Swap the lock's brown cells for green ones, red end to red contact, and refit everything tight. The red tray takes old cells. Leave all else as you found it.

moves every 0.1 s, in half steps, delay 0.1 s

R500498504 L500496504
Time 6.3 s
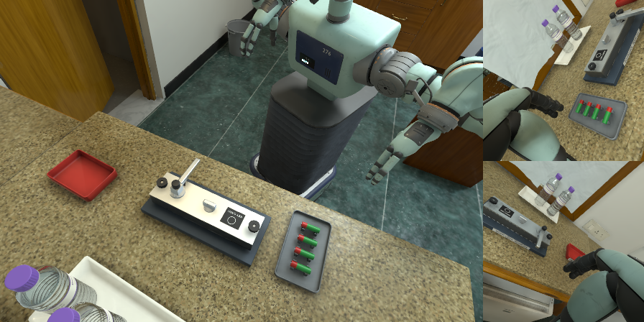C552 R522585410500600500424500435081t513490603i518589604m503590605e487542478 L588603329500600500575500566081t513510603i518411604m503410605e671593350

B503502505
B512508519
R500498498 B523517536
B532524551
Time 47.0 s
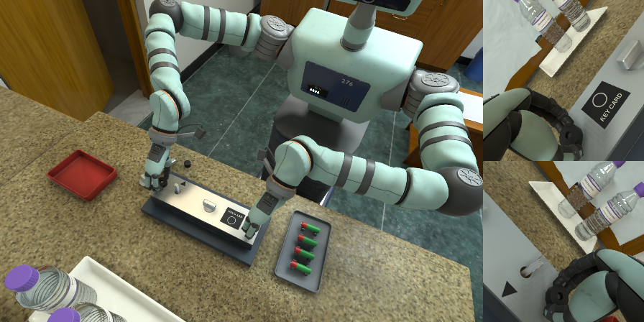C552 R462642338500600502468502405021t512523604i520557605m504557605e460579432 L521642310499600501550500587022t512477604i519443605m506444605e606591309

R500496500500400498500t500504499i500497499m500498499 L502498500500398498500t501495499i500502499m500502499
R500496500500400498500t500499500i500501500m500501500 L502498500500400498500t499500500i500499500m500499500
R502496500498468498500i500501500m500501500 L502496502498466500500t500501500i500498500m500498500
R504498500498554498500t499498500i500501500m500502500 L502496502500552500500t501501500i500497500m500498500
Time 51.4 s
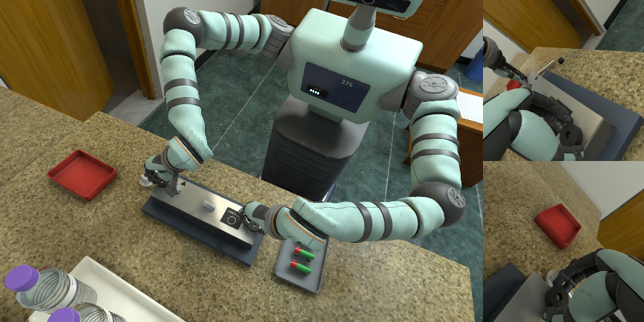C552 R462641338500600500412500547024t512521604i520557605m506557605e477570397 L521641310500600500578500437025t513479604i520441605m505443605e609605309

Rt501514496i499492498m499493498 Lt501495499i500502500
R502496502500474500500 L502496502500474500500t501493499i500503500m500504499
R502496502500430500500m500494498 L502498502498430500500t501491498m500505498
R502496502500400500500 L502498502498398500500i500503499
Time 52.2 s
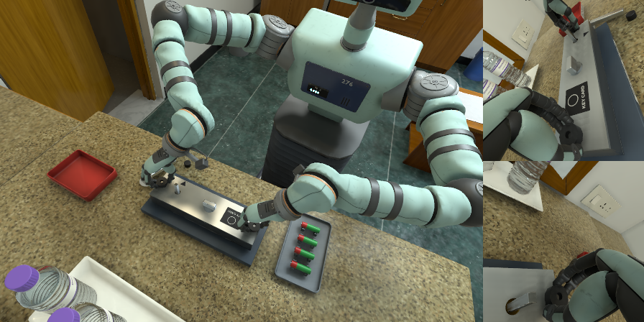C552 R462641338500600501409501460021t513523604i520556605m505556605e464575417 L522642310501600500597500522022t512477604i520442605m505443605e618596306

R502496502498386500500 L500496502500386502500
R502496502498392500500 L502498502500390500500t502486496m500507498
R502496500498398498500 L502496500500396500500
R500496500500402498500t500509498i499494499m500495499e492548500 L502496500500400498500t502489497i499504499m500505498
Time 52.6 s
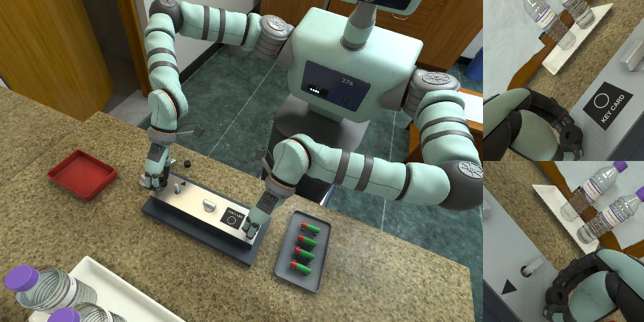C552 R462641338499600501472501404021t513523604i520556605m505556605e460579432 L522641310499600500546500589021t512477604i520443605m505444605e605588310

R500496500500398498500t500503500i500498500m500498500 L502498500500398498500t501496500i500501500m500502500
R502496500498408498500t500499500i500501500m500501500 L502496500500408498500t500501500i500499500m500499500
R502496500498484498500m500501500 L502496502498484498500i500498500m500498500
R504498500500566500500t499498500i500501500m500502500 L502498502500564500500t501501500i500497500m500498500
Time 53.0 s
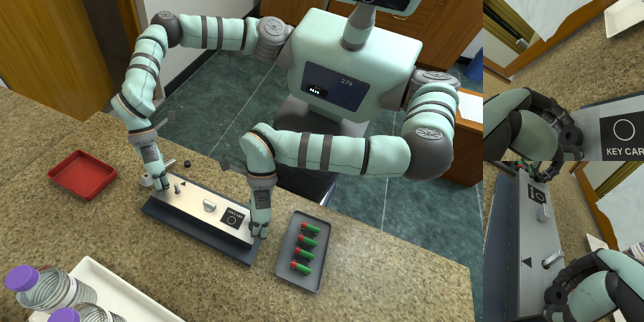C552 R462641338499600500544501410023t514522604i520558606m505557605e458589430 L521641310499600500474500597023t511479605i520443605m505444605e588580321

R508494502502598502500t499498500i500502500m500503500 L506496502502598500500t501502500i500497500m500498500
R508494502500602500500t500497500m500503500 L506496500500602500500t500503500i500497500m500497500
R504496500498604500500 L502496500500604500500m500497500
R500498500498608500500 L500498500500608500500t500502500
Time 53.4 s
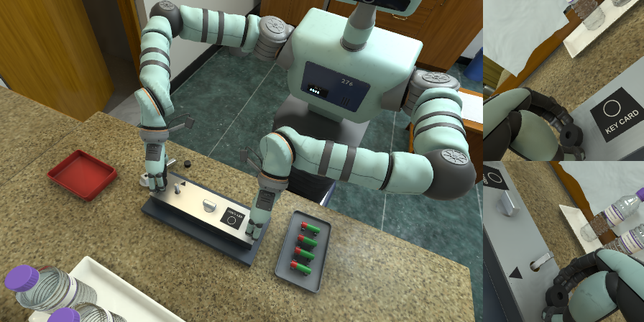C552 R463641339500600501483501401028t513520604i520560605m505560605e459582433 L522641310500600500535500594028t512481605i520440605m505441605e602587311

R500496498500612500500 L502498500500612500500
R500496498500616502500t500499500e525482409 L504498500500616500500t501501500
R502496500502618502500i500501500m500501500 L504498498500616502500
R502496500502618502500t499500500i499499500m501500500 L502496498502616502500t501499500m500501500
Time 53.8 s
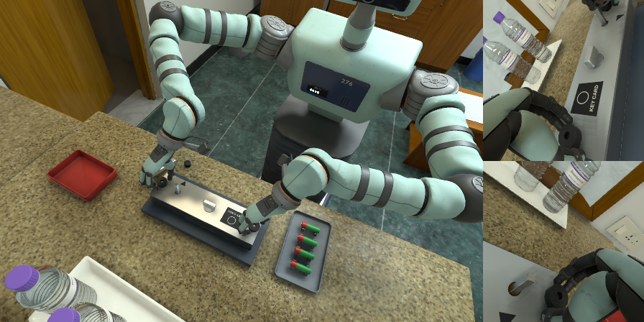C552 R462641338501600500415501448030t513518604i521561605m505561605e462578421 L521641310501600499594499535032t512483604i520439605m505438605e617596306

R502498502502616502500t500504500i499494500m501495500 L500496500502614500500t500495500i500505500m500505500
R502498502502610502500m500495500e564476402 L498496500502610500500
R504494502502550502500t500504500i500496500m500496500 L500496502502552502500t500495500m500505500
R504492502502462500500m500500499e489498518 L502496504500462502500t500498500i499500500m500501500
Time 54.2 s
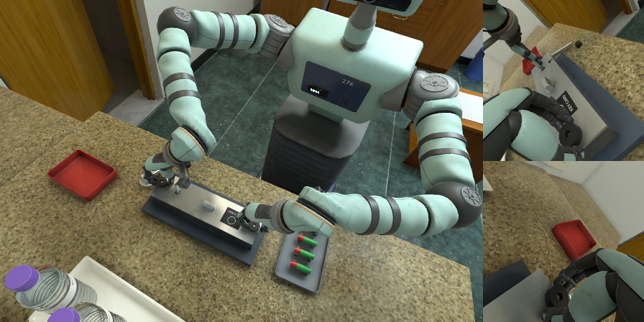C552 R462642338500600500405500532025t512520604i520557606m506557605e473572401 L522641309501600499587499451025t513479604i520441605m505442605e612603308

R504494504502408498500t501508498i500496498m500497498e458512562 L504496504498406500500t500494498i499502499m500502498e542478488
R502494504500388500500t501513497i499493498m500495498 L504494504500388500500t501489497i499505499m500504498
R502496502498384500500m500494498 L500496504500384502500t502488496i499507498m500507497
R502498502500384498500t500513497i499491498m500493499 L500496502500384502500
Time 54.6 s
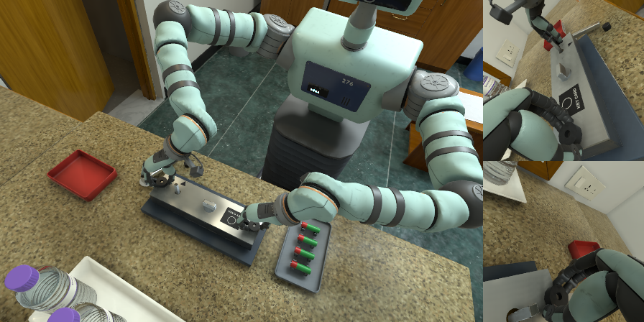C552 R462641338500600501402500478022t514522604i520556605m505557604e466573413 L522642310501600500600499502023t512477604i520442605m505442605e618598306

R502496502500384498500m500493498 L500494502500384502500t503488497i499508498m499508497
R502496502498386500500 L500494502498386502500
R502496502498390500500 L500494502498390502500
R502496500500398498500 L502494500498396502500m500507498
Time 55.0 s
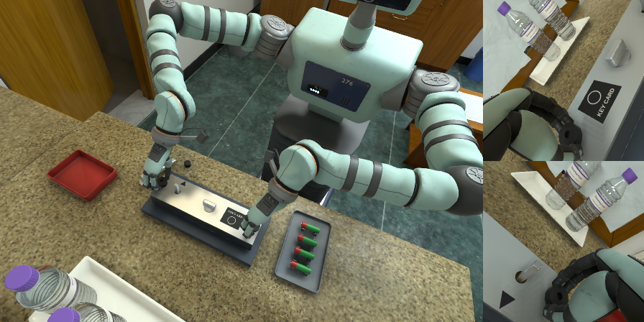C552 R462641338500600501454501411021t513523604i520556605m505556605e460579431 L522642310500600501562499578021t512477604i520443605m505444605e609589309

R500496500500402498500t500508498i499494499m500495499e492550496 L502494500498400500500t502490498i500504499m500504499
R500496500498398498500t500503500i500498500m500499500 L502494500498396500500t500497500i500501500m500501500
R502496500498414498500t500499500i500501500m500501500 L500494500498412500500t499500500i500499500m500499500
R502498500498492500500i500501500m500502500 L500494500498492500500t500501500i500498500m500498500
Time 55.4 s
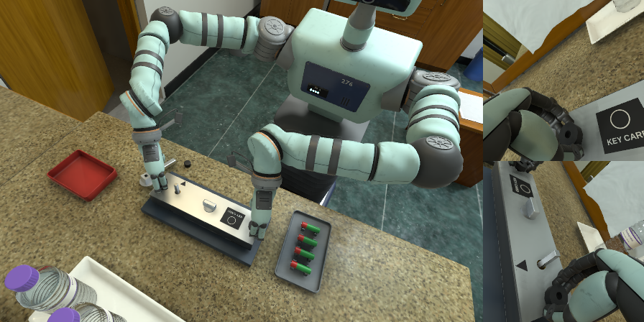C552 R462641338499600501538501407022t514522605i521557606m506557605e458589430 L521642310499600501480499598023t511479604i520443605m505444605e588579321

R504498500500570500500t499498500i500502500m500502500 L504496500498570500500t501501500i500497500m500498500
R506494502500600500500t499498500i500502500m500503500 L508494500498598500500t501502500i500497500m500498500
R506494502500602500500t500496500i499503500m500503500 L504496500498602500500i500499500
R504496500500604500500 L500498500500606500500t500502500i500499500m500498500
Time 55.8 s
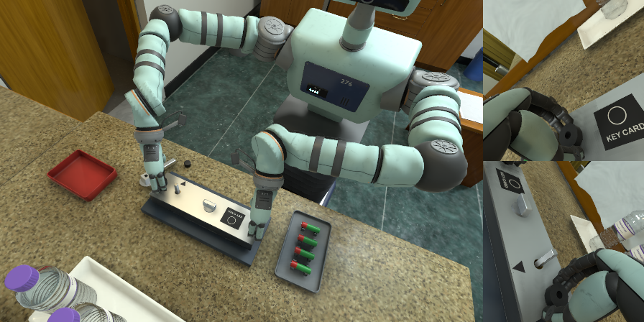C552 R462641339500600501500501400026t513520605i521559606m506559605e459583434 L522641310500600500518500598027t512480604i520440605m505441605e598584314

R500498498498610500500 L500498500500610500500t501502500
R500496498498612502500i500501499e517482431 L502498500500612502500t501502500i500499500m500498500
R502496500500616502500 L504496500500616502500
R502494500502618502500 L504496500500616502500i500499500
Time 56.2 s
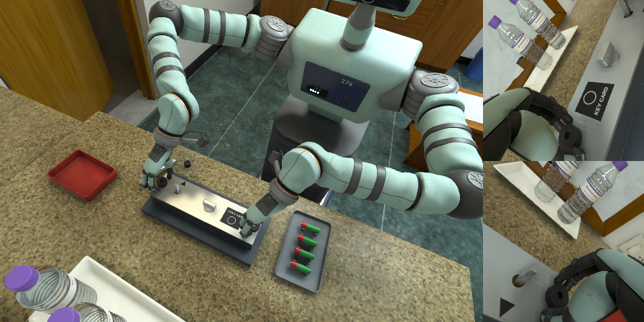C552 R462641338501600500427501431032t513517605i520562606m506561605e461579426 L521641310501600500585499553030t512482604i520439605m505439605e614594307

R502496500502618502500t500502500i500499500m500499500 L502498498502616502500t500499500i500500501m501501500
R502498500502614502500t500505500i500496500m500495500 L500496498502614500500t500495500i500504500m501505500
R502498502504610500500e566474402 L500496500500610502500i500505500
R502496502502578500500t499504500i500495500m500495500 L500496504500578502500t500496500i500505500m500505500
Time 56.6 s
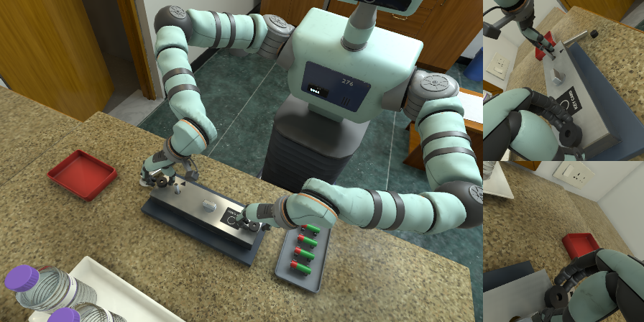C552 R462641338500600499401500513029t513519605i520561605m506560605e470574406 L522641310501600500595499468029t513481604i520440606m506440605e615601307

R504492502500532502500t500502500i499500500m500500499 L500496506500532502500i500502500m500500499
R504494504t501507498i499498499m500498498 Lt501494498i499503499m500502499
Rt502513497i499496499m499495498 L504496504500500500500t501487496i499505498m500504498
Rt501514496i500495499m499494498 L502496502i499505498
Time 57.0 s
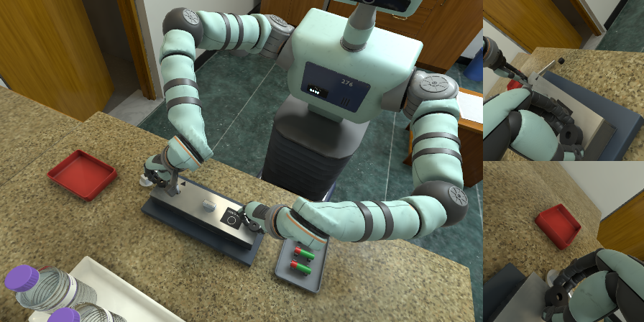C552 R462641338500600500411500547024t513521605i519558605m506558605e476571398 L521641310499600500578500437024t513479604i520443605m506442605e609604309

Rt501514496i500494499m500493498 Lt501486496i499507498m499507498
Rm500492498 Lt501488497i499507499
Lt501492498i500505499m500504499
Rt500514496
R500496504m500493498 L502494504
Lt500491498i499504499
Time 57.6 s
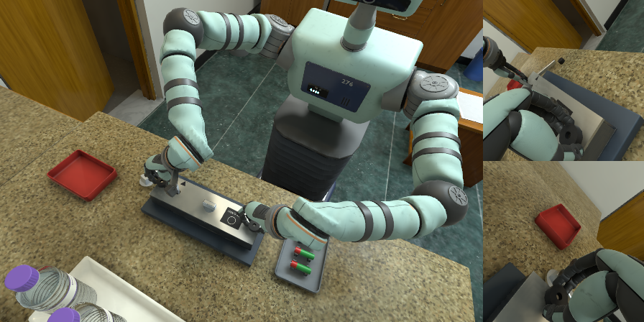C552 R462641338500600500411500546021t513522604i520556605m505556605e476571397 L521641310499600500578500437022t513478604i520444605m505443605e609604309

hold
hold
R500496504500454500500e481502525 L502496502500452500500
R500496504500406500500 L502496502500406498500
R500496504500388500500 L502494504500390500500t501490497
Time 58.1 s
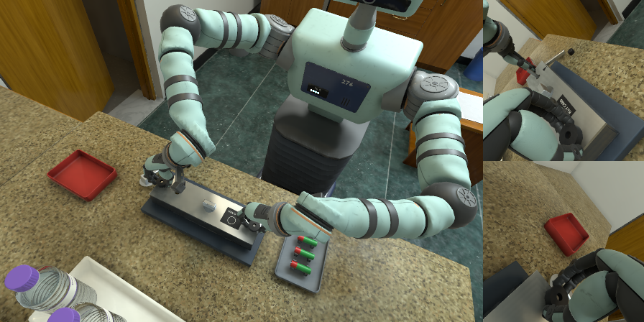C552 R462641338500600501403500524021t513522604i520556605m505556605e474570400 L522641310500600500591500459022t512477604i520443605m505443605e612603308

R500496502500386498500 L500496504500386500500t502489497i499505499m500505498
R500496502498384498500 L502496504500384502500t503487497i499506499m500506498
R500496504498382500500 L502496502500384502500
R500496504498384500500 L500496502500386502500
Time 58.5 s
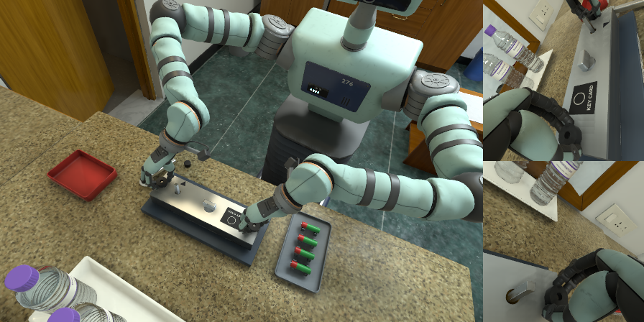C552 R462641338501600501419501441021t514522604i520556605m505556605e463575420 L522641310500600500590500543021t511476604i520443605m506443605e617592306

R500496504500386500500 L500496502498388500500i499507498m499507498
R500496502498392500500 L502496500498392500500
R500496500498400498500t498513496i499493498 L502494500498400500500
R500496502500400498500t499507498i499497499m500496498e492556490 L502496500500400498500t501493498i499503499m500503499
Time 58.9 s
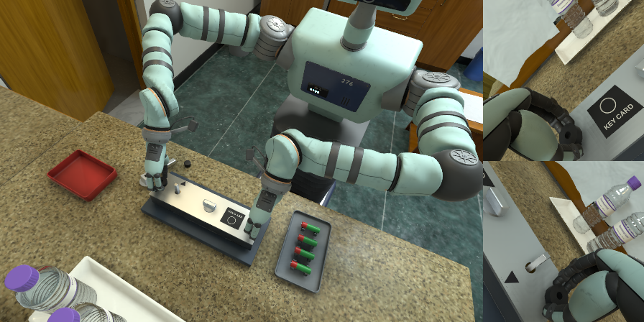C552 R462641339500600502490502401021t514523604i520557605m506557605e459580433 L521641310499600500529500596021t512477604i520444605m505444605e602584312

R500496502498396500500t501500500i500500501m500499500 L502496500500394498500t499500500i500499500m501499500
Rt500499500i500501500m500501500 L502494502498442498500t500501500m501498500
R502496500498528500500t499498500i500501500m500501500 L502494502498530500500t500501500i500498500m500498500
R506494500500588500500t499498500i500501499m500502500 L506496500500586500500t501502500i500498500m500498500
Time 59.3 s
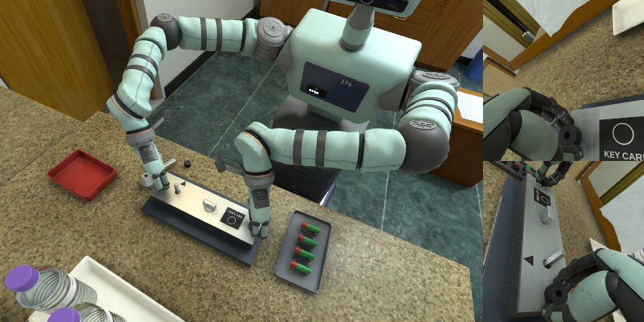C552 R461641339500600501539501408024t515522604i520559606m506558605e458589431 L521641310500600500479500598024t511478604i520442605m505441605e587578321

R508492502500602500500t500497500i500502500m500503500 L508496500500602500500t500503500i500497500m500498500
R506494502500602500500t500497500i500502500m500503500 L504496500500604500500t500503500i500497500m500497500
R500498500498606500500t500497500 L500498500500608500500m500499500
R500498498498610500500i500500499 L500500500500612500500t500502500
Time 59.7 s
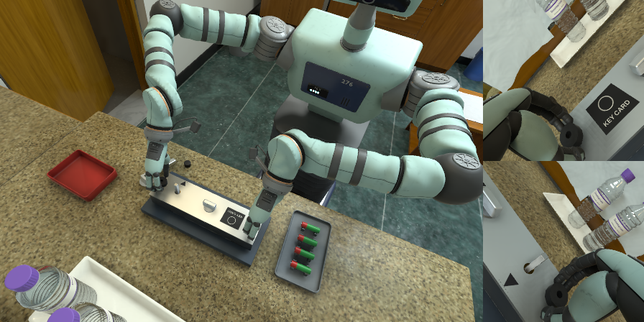C552 R462641339500600501464501407030t514519604i520562605m506561605e459581433 L521641310501600500553499585030t512481604i520439605m505439605e604586311

R502496498500614502500t499498500i499500500e519484423 L504498500500614502500
R502494498500616502500 L504496500500616502500t501501500
R504494500502616502500 L504496498500616502500m500499500
R502498502502616502500t499503500i500497500m500496500e550478394 L502498498500616502500t501497500i500503500m500503500
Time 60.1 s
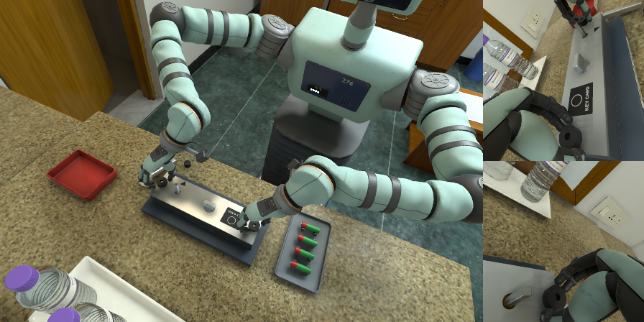C552 R462641339501600500405501468032t513517604i520562605m506562605e463577419 L522641310501600499599499513031t512483604i520439605m505439605e617594306

R502498500502614502500t499505500i500495500m500495500 L498498500502614502500t500495500i500505500m500504500
R504496500502590500500i500495500m500495500e557476418 L500496502502590502500m500504500
R502494502502508500500t501501500i501500500m500499500 L500496504500506502500t500499500i499500500m500500501
R502494504502428500500t501504499i500499499m500499499 L502496504498426500500t500495499i499502499m500502499
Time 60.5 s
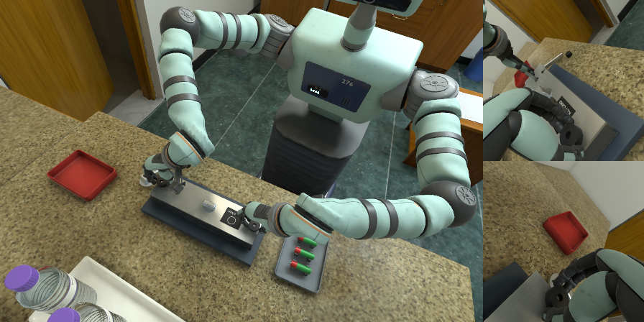C552 R462641338500600500404500529025t512520605i520557605m506557606e473571402 L521641309500600500588500453025t513479604i520442605m505442605e613602308

R504494506500394500500t501510498i500497499m500496498 L504494506500394500500t501489497i499504499m500504498
R502496504500386500500t501514497i499495499m500494498e453526586 L502496504500386500500t501486496i499507498m500506497
R500498502500382498500i499495499 L500496502500384500500t502488497
R500496502500382498500t500513496i499492498m499493498 L500496502500384502500i499508498m500507498
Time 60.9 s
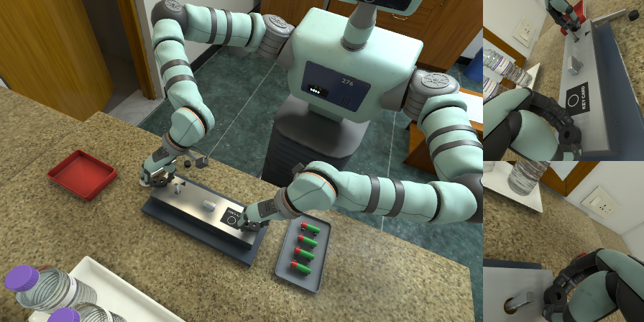C552 R462641339500600501409501458022t514523604i520557605m506556605e465574415 L522641310501600500597499525022t512476604i520442605m505442605e618594306

R500496502498384500500 L500496502500386502500
R500498502498388500500 L500494500498390502500t502488497
R500496502498394498500t499512497 L502494500498394500500i499507499
R500496500498400498500 L502494500498400500500i499506499
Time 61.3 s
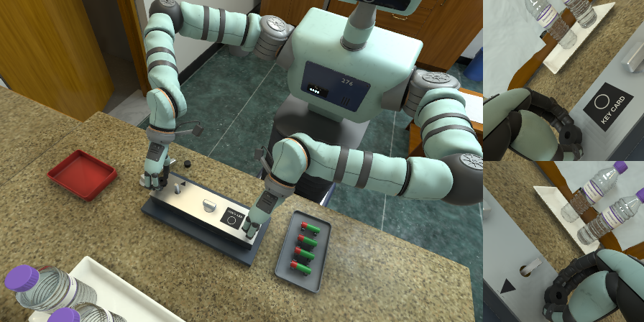C552 R462641339500600502473502404020t514524604i520557605m505556605e460579432 L521641310499600501545500589021t512477604i520443605m506443605e606585310

R500496500500400500500t500505499i500496499m500497499e494550488 L502496500498400498500t501494498i500503499m500503499
R500496502500396500500t500500499i499500500m500501500 L502496500500394498500t500499500i500500499m500499500
R502498502498448498500t500499500i500501500 L502494502498450500500t500501500i500499500
R502498500498536500500t499498500i500501500m500501500 L504494502498540500500t500501500i500498500m500498500
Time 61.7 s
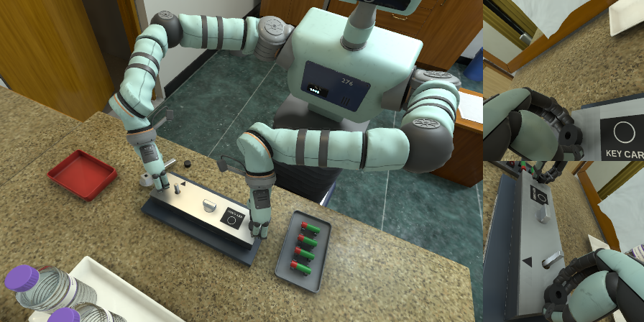C552 R462641338500600501543501410023t515523604i520559605m504557605e459588431 L521641310500600500474500597024t511478604i520443605m506442605e588577321

R504496502500590500500t499498500i500501500m500502500 L506496502500590500500t501502500i500497500m500498500
R508492502498602500500t500497500i500501500m500503500 L506496500500602500500t500502500m500498500
R506494500498602500500 L502496500500604500500m500498500
R500496498498606500500 L500498500500606500500t500502500m500499500
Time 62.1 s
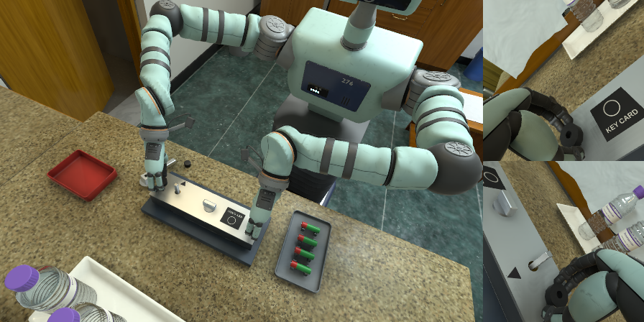C552 R462641339500600501481501402028t514520604i520561605m504560605e459582434 L522641310500600500537500593028t512480604i520440605m506440605e600582313

R500498498500612500500e512482442 L502498500500610500500t500502500m500499500
R502496500500614502500t499498500m500501500 L504498500500614500500t501502500i500499500
R502494500500616502500m501501500 L504498500500616502500
R502494500502616502500t499498501i500501500m501501500 L502496498502616502500
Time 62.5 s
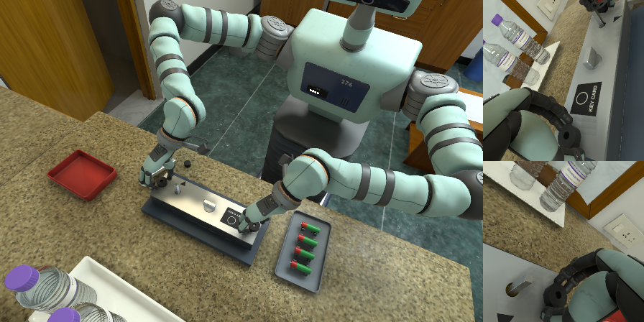C552 R462641339501600500414501450030t514519604i520561605m504561605e462577424 L522641310502600499594499533031t512482604i520439605m506439605e615591307

R502496500502616502500t499503501i500496500m501496500 L500496498502616502500t500497500i500503500m500503500
R502498500502614502500i500495500 L500496500502614502500t500496500m500504500
R504498502502598500500t499505500m500495500e561480412 L500496504500598502500t500496500i500503500m500504500
R504494502502554500500t500503499i499500500m499500500 L500496506500554502500t500496500i500503500m500504500
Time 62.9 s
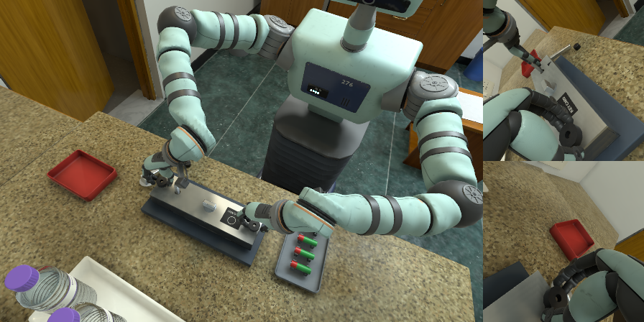C552 R462641338500600500406500533026t512519605i520557605m506558605e471573403 L522641310500600500586500450026t513480604i520441605m506441605e614601307

Rt502508498i499499499m500499499 Lt500499500i500499500m499500500
Rt502513497i499496499m500497499 L502496504500502500500t500494499i499501500m500502499
Rt502515496i499495499m500495498 Lt501489497i499504499m500505498
Rt501515496i500494499m500494498 Lt501486496i499505499m500506498
